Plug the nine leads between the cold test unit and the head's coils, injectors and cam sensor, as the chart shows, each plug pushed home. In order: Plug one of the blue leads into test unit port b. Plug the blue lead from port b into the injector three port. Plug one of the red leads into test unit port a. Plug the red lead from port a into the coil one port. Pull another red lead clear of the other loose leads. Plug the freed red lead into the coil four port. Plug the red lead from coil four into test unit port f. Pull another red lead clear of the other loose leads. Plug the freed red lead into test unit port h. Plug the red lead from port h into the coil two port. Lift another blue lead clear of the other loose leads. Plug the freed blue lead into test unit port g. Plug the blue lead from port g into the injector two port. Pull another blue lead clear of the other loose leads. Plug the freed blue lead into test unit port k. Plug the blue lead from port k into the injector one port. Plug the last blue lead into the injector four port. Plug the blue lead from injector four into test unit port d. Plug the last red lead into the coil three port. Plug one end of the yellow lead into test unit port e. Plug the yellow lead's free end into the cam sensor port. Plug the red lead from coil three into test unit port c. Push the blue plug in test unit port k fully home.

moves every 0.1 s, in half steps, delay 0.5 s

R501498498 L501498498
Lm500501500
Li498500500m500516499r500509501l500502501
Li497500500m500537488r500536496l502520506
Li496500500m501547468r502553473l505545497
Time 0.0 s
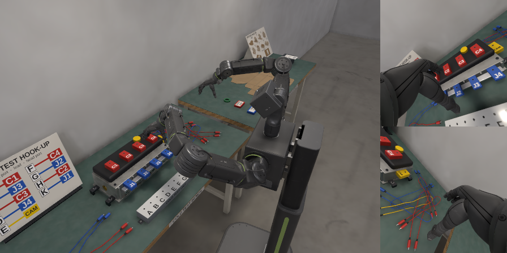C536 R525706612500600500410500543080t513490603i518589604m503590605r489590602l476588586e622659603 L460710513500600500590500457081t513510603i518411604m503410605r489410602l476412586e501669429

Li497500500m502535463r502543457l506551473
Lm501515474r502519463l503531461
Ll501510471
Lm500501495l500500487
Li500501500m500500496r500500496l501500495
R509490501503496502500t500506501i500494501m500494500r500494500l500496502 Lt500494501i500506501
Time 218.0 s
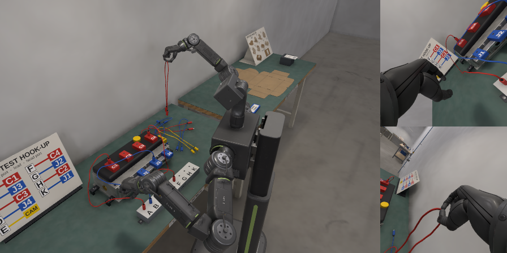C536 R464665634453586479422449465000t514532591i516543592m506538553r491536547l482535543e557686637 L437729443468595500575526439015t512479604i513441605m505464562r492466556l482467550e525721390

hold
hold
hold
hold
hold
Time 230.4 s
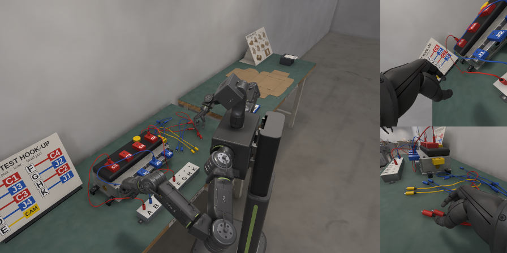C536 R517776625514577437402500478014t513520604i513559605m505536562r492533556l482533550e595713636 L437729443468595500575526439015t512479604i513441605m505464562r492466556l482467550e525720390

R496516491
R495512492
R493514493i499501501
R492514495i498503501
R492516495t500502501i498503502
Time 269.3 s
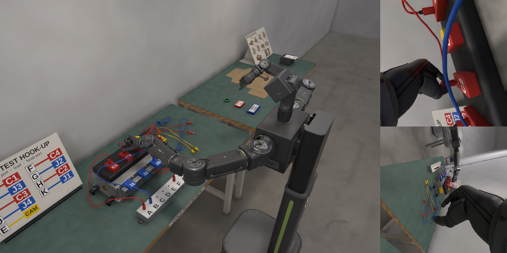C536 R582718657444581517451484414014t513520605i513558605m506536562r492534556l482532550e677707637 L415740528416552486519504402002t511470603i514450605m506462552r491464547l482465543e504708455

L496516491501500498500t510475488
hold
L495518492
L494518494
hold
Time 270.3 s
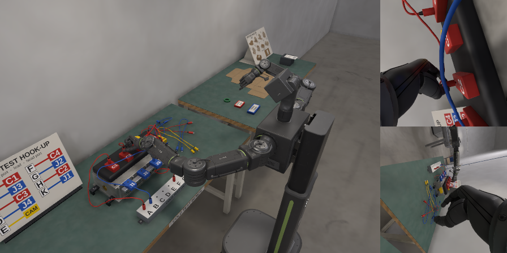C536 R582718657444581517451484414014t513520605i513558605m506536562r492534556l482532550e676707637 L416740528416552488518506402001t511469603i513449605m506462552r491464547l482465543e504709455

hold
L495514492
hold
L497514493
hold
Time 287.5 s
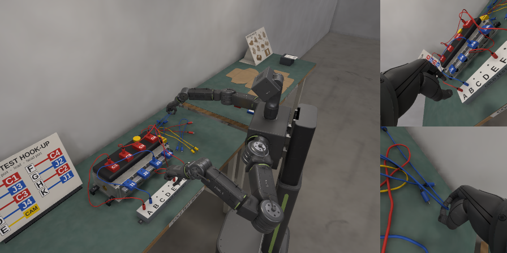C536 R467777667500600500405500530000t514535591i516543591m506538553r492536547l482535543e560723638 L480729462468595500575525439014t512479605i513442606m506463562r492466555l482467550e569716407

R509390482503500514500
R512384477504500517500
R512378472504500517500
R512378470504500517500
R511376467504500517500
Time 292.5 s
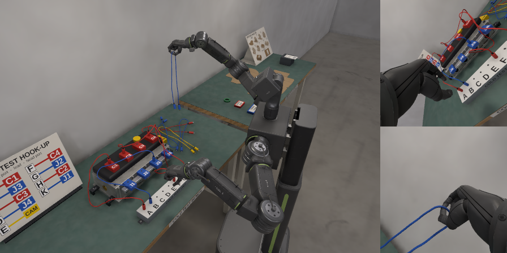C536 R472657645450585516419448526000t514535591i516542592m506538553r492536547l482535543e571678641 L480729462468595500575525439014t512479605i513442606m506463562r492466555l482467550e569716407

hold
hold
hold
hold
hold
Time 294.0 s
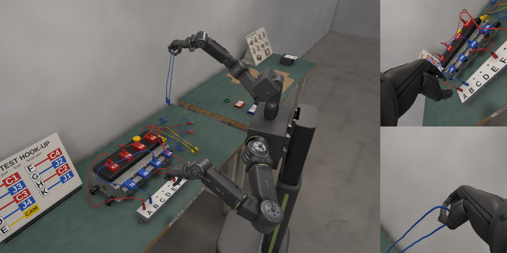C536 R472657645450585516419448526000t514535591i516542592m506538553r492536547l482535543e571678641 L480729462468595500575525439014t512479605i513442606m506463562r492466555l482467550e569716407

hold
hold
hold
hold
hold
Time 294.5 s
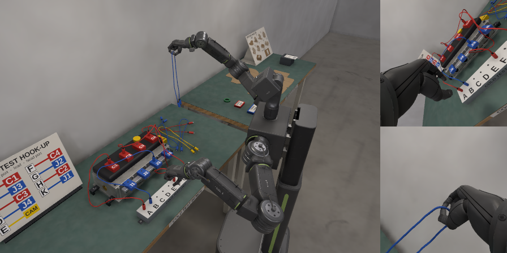C536 R472657645450585516419448526000t514535591i516542592m506538553r492536547l482535543e571678641 L480729462468595500575525439014t512479605i513442606m506463562r492466555l482467550e569716407

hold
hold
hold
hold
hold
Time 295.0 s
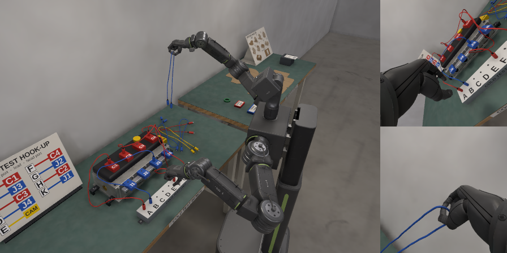C536 R472657645450585516419448526000t514535591i516542592m506538553r492536547l482535543e571678641 L480729462468595500575525439014t512479605i513442606m506463562r492466555l482467550e569716407

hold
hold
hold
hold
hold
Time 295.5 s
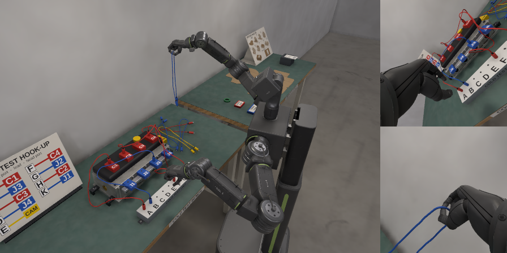C536 R472657645450585516419448526000t514535591i516542592m506538553r492536547l482535543e571678641 L480729462468595500575525439014t512479605i513442606m506463562r492466555l482467550e569716407

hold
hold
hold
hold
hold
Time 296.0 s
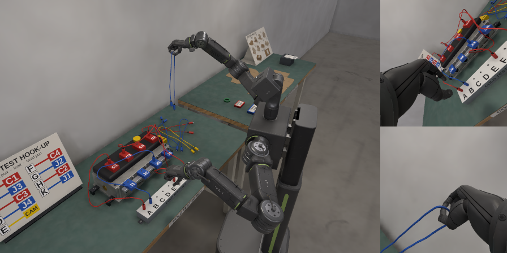C536 R472657645450585516419448526000t514535591i516542592m506538553r492536547l482535543e571678641 L480729462468595500575525439014t512479605i513442606m506463562r492466555l482467550e569716407

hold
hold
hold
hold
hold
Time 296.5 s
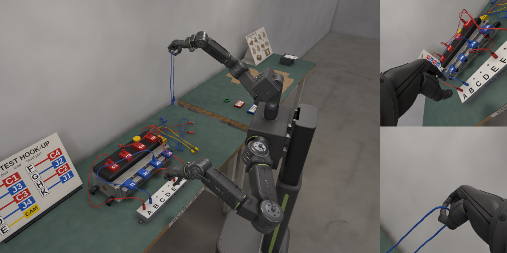C536 R472657645450585516419448526000t514535591i516542592m506538553r492536547l482535543e571678641 L480729462468595500575525439014t512479605i513442606m506463562r492466555l482467550e569716407

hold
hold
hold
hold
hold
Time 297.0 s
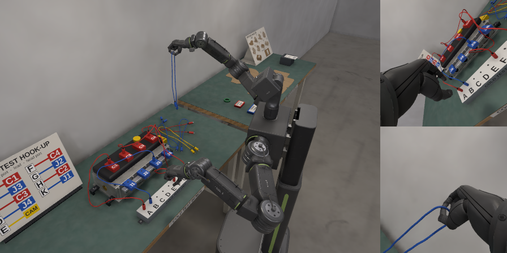C536 R472657645450585516419448526000t514535591i516542592m506538553r492536547l482535543e571678641 L480729462468595500575525439014t512479605i513442606m506463562r492466555l482467550e569716407

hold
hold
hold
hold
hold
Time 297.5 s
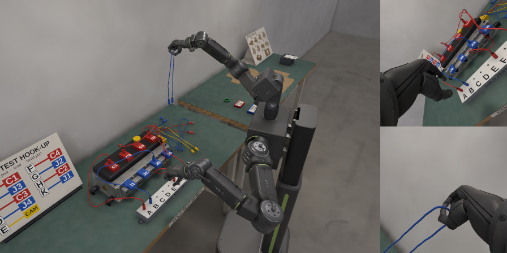C536 R472657645450585516419448526000t514535591i516542592m506538553r492536547l482535543e571678641 L480729462468595500575525439014t512479605i513442606m506463562r492466555l482467550e569716407

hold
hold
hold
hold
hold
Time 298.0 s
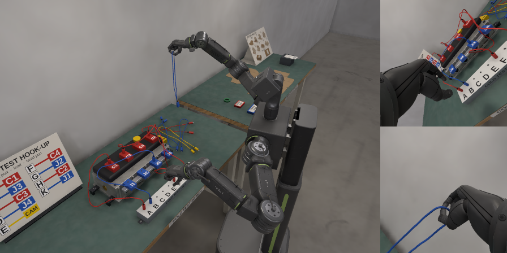C536 R472657645450585516419448526000t514535591i516542592m506538553r492536547l482535543e571678641 L480729462468595500575525439014t512479605i513442606m506463562r492466555l482467550e569716407

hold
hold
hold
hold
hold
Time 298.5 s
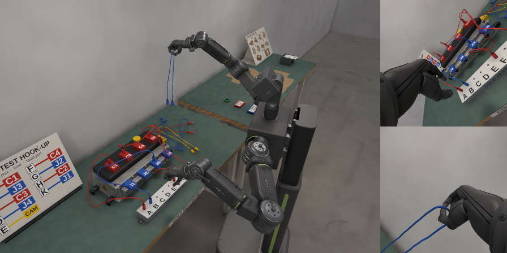C536 R472657645450585516419448526000t514535591i516542592m506538553r492536547l482535543e571678641 L480729462468595500575525439014t512479605i513442606m506463562r492466555l482467550e569716407

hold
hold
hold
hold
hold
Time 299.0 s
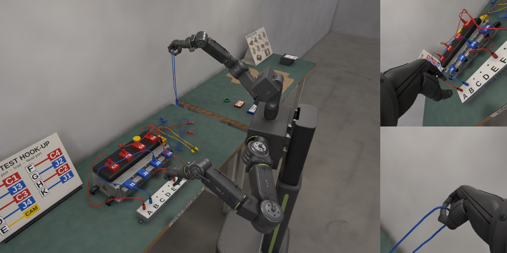C536 R472657645450585516419448526000t514535591i516542592m506538553r492536547l482535543e571678641 L480729462468595500575525439014t512479605i513442606m506463562r492466555l482467550e569716407

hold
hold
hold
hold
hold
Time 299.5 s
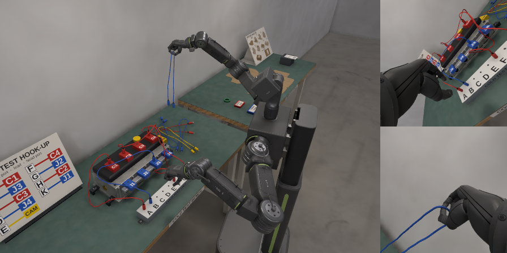C536 R472657645450585516419448526000t514535591i516542592m506538553r492536547l482535543e571678641 L480729462468595500575525439014t512479605i513442606m506463562r492466555l482467550e569716407

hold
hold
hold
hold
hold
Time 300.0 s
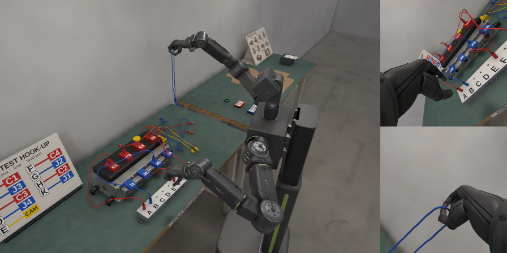C536 R472657645450585516419448526000t514535591i516542592m506538553r492536547l482535543e571678641 L480729462468595500575525439014t512479605i513442606m506463562r492466555l482467550e569716407

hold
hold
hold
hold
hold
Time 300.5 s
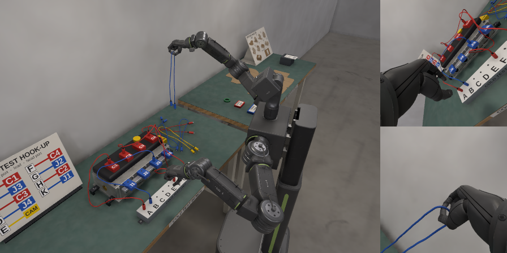C536 R472657645450585516419448526000t514535591i516542592m506538553r492536547l482535543e571678641 L480729462468595500575525439014t512479605i513442606m506463562r492466555l482467550e569716407

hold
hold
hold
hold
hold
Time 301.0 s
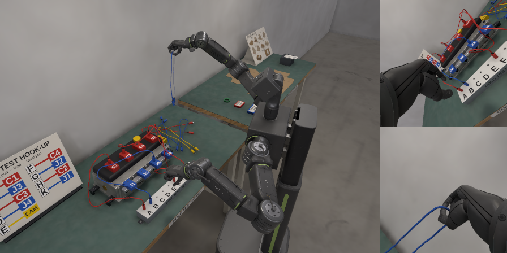C536 R472657645450585516419448526000t514535591i516542592m506538553r492536547l482535543e571678641 L480729462468595500575525439014t512479605i513442606m506463562r492466555l482467550e569716407

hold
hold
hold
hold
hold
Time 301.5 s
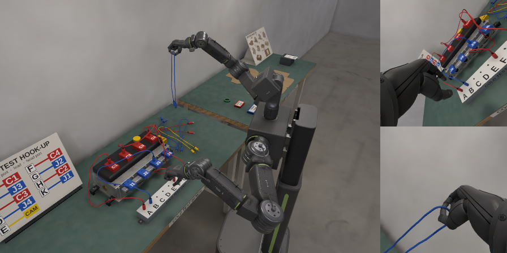C536 R472657645450585516419448526000t514535591i516542592m506538553r492536547l482535543e571678641 L480729462468595500575525439014t512479605i513442606m506463562r492466555l482467550e569716407

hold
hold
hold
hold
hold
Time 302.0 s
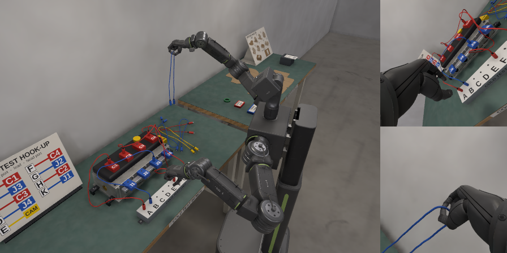C536 R472657645450585516419448526000t514535591i516542592m506538553r492536547l482535543e571678641 L480729462468595500575525439014t512479605i513442606m506463562r492466555l482467550e569716407

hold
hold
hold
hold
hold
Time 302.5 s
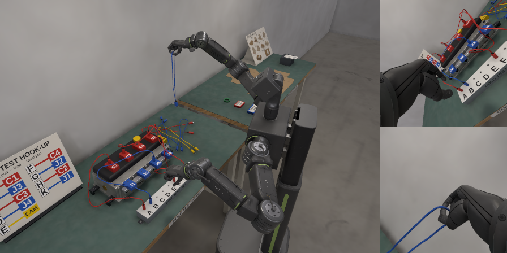C536 R472657645450585516419448526000t514535591i516542592m506538553r492536547l482535543e571678641 L480729462468595500575525439014t512479605i513442606m506463562r492466555l482467550e569716407

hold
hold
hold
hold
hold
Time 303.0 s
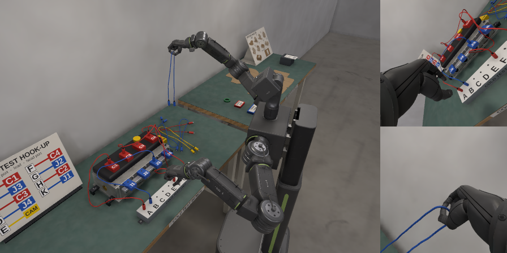C536 R472657645450585516419448526000t514535591i516542591m506538553r492536547l482535543e571678641 L480729462468595500575525439014t512479605i513442606m506463562r492466555l482467550e569716407

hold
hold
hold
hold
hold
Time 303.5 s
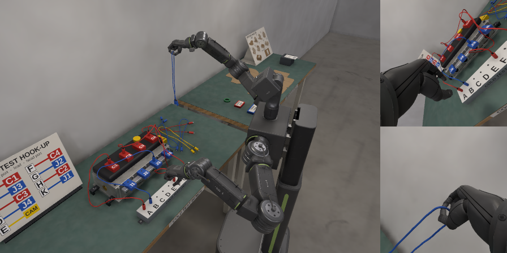C536 R472657645450585516419448526000t514535591i516542591m506538553r492536547l482535543e571678641 L480729462468595500575525439014t512479605i513442606m506463562r492466555l482467550e569716407

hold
R527506498500498500500
R551514494500494500500
R582522490500490500500e570528551
R602528488500486500500e586534556
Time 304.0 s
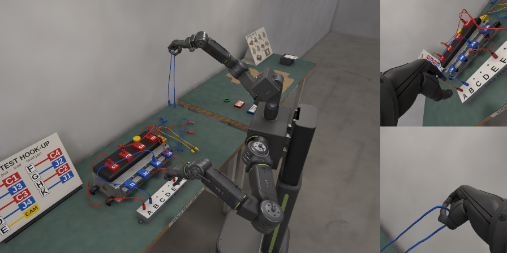C536 R472657645450585516419448526000t514535591i516542591m506538553r492536547l482535543e571678641 L480729462468595500575525439014t512479605i513442606m506463562r492466555l482467550e569716407

R617534486499482497500e597538556
R624538483498478496500
R627540482497476493500
R629540482498474492500
R629538482498472492500
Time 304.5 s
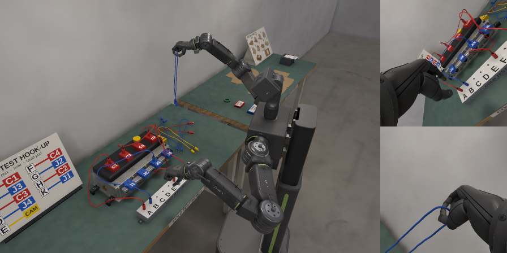C536 R482660644449585515418447522000t514535591i516542592m506538553r492536547l482535543e581682647 L480729462468595500575525439014t512479605i513442606m506463562r492466555l482467550e569717407

R629538482498470492500
R629538482498468492500
R629540482501468491500
R627544482501466491500
R621552483501466491500
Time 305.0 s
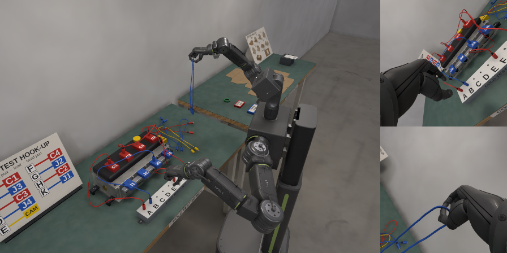C536 R507668639450586506414449509000t514535591i516542592m506538553r492536547l482535543e602691656 L480729462468595500575525439014t512479605i513442606m506463562r492466555l482467550e569716407

R604570485500464488500
R583590488501464484500
R552608492503464480500
R526620495503464480500
R504626490505464480500
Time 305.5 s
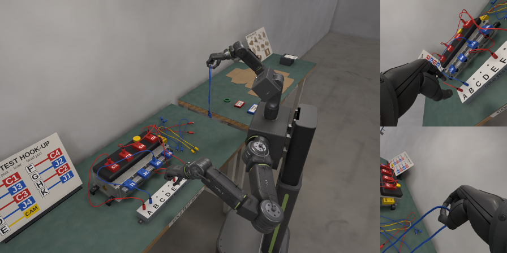C536 R532677635453588496412453490000t514535591i516542592m506538553r492536547l482535543e624701657 L480729462468595500575525439014t512479605i513442606m506463562r492466555l482467550e569716407

R488626481506466483500
R474618463508466484500
R461608445507466485500
R451596432507468488500
R444590423507468488500
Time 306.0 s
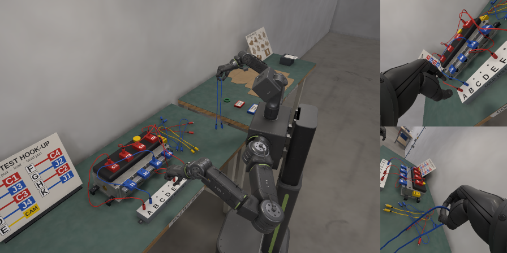C536 R543696633465593488412463469000t514535591i516542592m506538553r492536547l482535543e638706653 L480729462468595500575525439014t512479605i513442606m506463562r492466555l482467550e569716407

R442586419508470491500e409500521 Le498500499
R441584416508470491500
R441584416508472491500
R442584415508474491500
R442584415510476492500
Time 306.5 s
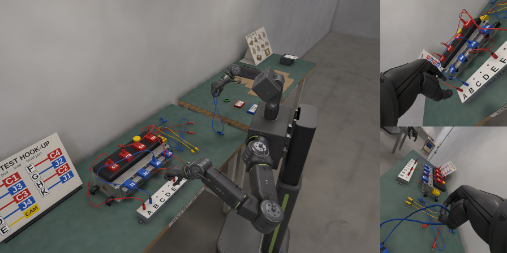C536 R535721623479597486420475446000t514535591i516542592m506538553r492536547l482535543e631707656 L480729462468595500575525439014t512479605i513442606m506463562r492466555l482467550e569716407

R441584416509476494500
R441584416509478494500
R441584416509480494500e380516477
R442584415510486495500
R442582415510490495500
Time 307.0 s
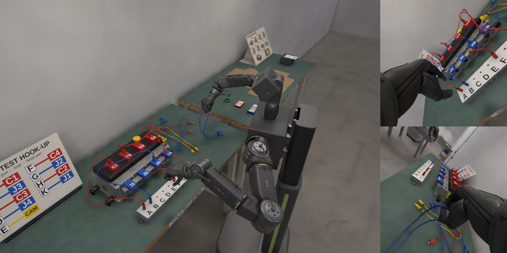C536 R523739606489599488431484429000t514535591i516542592m506538552r492536547l482535543e609708659 L480729462468595500575525439014t512479605i513442606m506463562r492466555l482467550e569716407

R441584416510494495500
R441584416510498495500
R441584416509500496500
R441584416508502498500
R444582420
